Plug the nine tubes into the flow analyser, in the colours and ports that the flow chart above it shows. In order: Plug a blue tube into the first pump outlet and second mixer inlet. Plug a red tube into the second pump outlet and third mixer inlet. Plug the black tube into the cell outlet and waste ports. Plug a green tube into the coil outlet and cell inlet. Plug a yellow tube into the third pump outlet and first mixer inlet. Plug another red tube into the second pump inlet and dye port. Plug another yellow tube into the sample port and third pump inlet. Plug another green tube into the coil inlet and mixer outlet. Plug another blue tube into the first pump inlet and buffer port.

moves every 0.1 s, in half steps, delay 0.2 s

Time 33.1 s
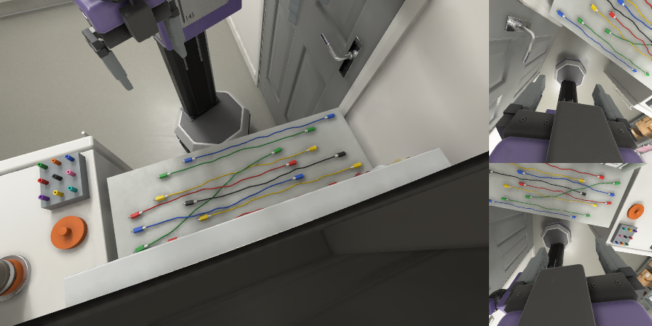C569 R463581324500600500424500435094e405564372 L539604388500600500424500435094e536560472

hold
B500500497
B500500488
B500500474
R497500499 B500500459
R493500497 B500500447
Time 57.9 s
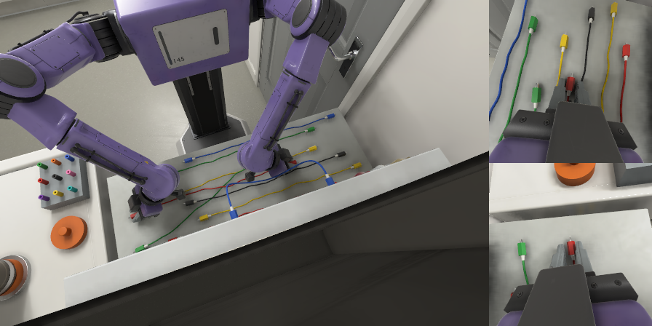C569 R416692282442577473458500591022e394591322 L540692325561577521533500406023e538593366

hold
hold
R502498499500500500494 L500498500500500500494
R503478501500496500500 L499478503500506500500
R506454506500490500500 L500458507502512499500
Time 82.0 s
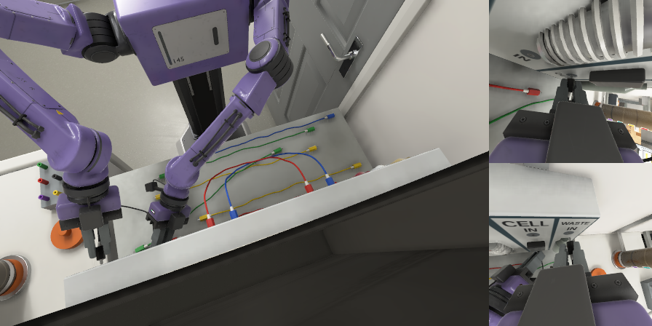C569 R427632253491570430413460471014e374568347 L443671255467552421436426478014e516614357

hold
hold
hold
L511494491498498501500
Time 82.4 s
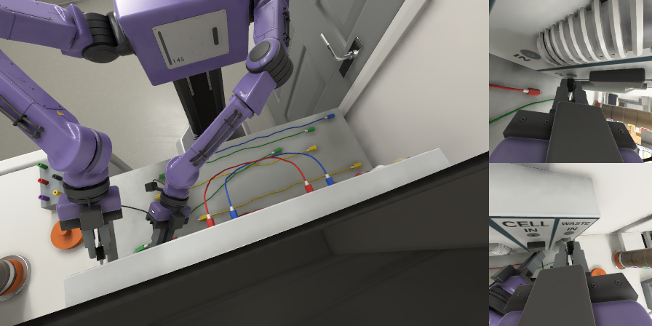C569 R427632253491570430413460471014e374568347 L443671255467552421436426478014e516614357

L516496480503502501500
L521496470506506501500
L528498459507508503500
L533498451507506503500
L531498452
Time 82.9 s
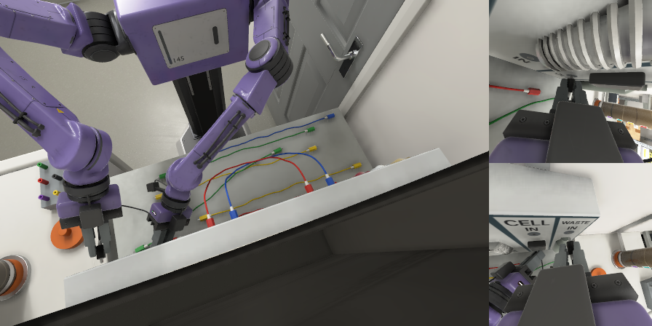C569 R427631255491570429413460471014e374568347 L444671255462555425436426478014e515615357

L530498453
hold
hold
hold
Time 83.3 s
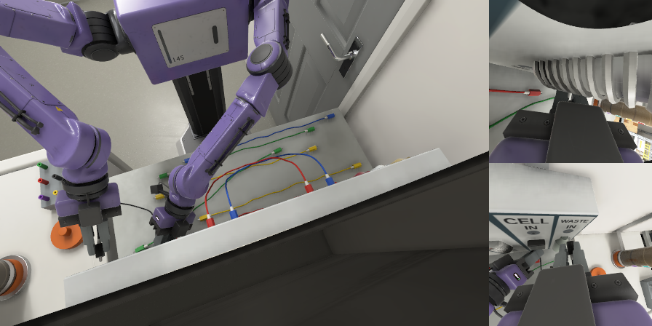C569 R427631255491570429413460471014e374568347 L445671254458557429437426478014e516617356

hold
hold
L515500479497496499500
L505500492498500501500
L500500500500500500500
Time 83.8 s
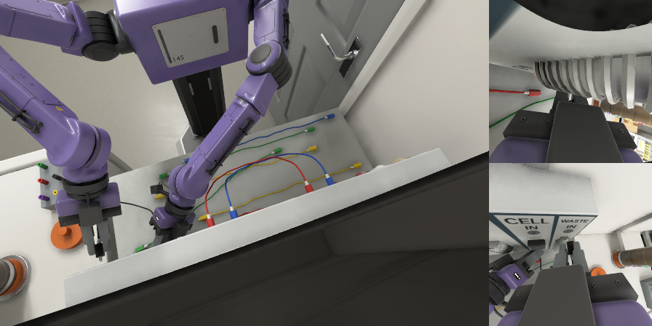C569 R427631255491570429413460471014e374568347 L445671254458557429437426478014e516617356

L498500504500502500500
hold
L499500503500500500511
R498500497 L498500504
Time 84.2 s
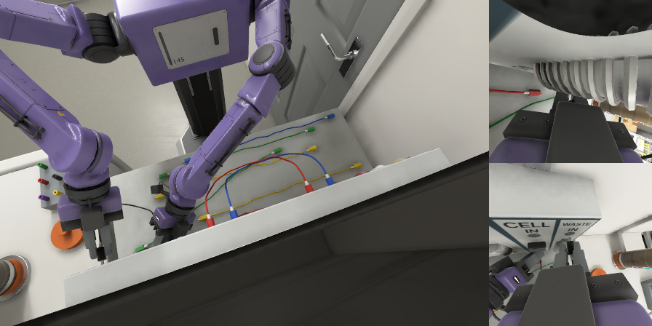C569 R428632253491571430413460471014e375568347 L445671254458557429437426478014e517616356

R497500492500498500500
R500502486
R504502481498498501500
R509502473497498499500 L501498502
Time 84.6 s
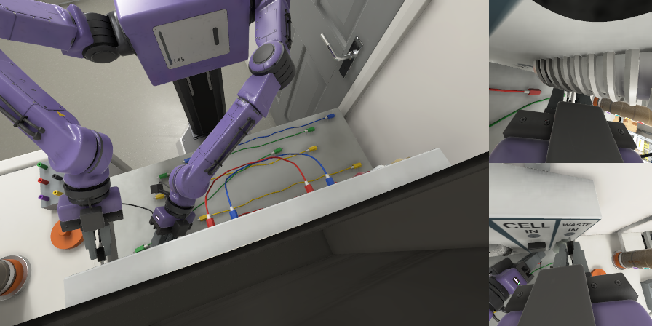C569 R428632252492571430413460470014e374569347 L444671254458557429437426478025e517615357

R513500468494496499500 L505498504
R514500463494496499500 L510490515
R516502454493496500500 L513486528
R516504454493496500500 L517480539
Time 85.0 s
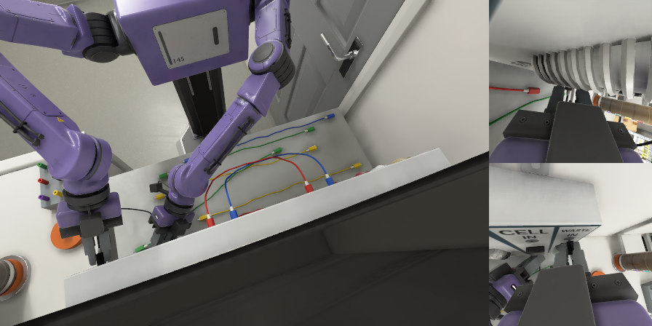C569 R428632250492570429413460470014e376569344 L444670255458557429437426478025e518614357

R513504461 L521480541
L517488527
L511496510
hold
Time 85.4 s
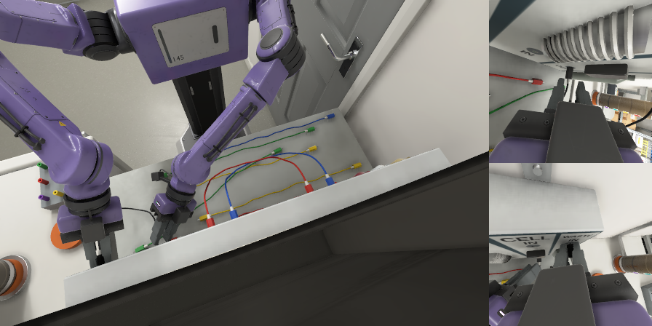C569 R429632248492570429414459470012e378570343 L446666263458556429437425479025e524605358

hold
hold
L503508489
R509502469 L501508490
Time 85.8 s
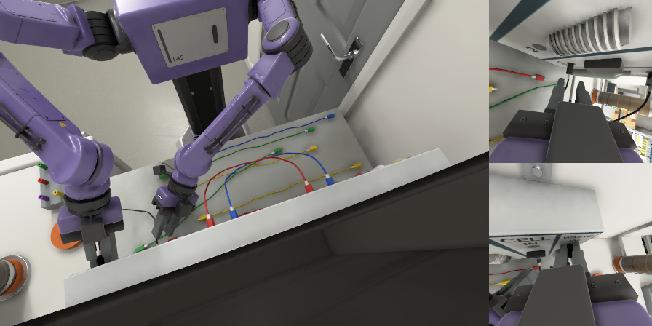C569 R429632248492570429414459470012e378570343 L447665265458556429437426478025e525605359

hold
hold
R507502477494496499500
R505502485497498499500
R502500492
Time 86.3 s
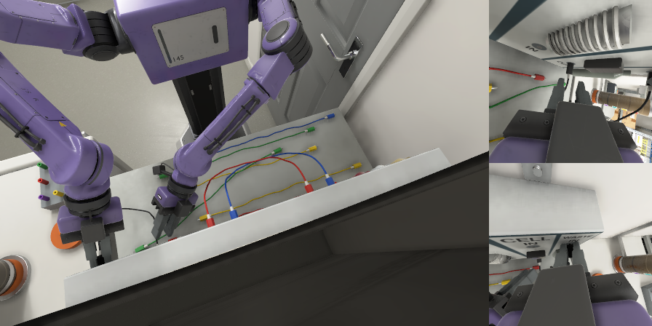C569 R429632248492570429414459470012e378570343 L446665265458556429437426478025e525605359

R502500499500500500510
hold
hold
R498498497 L497500499
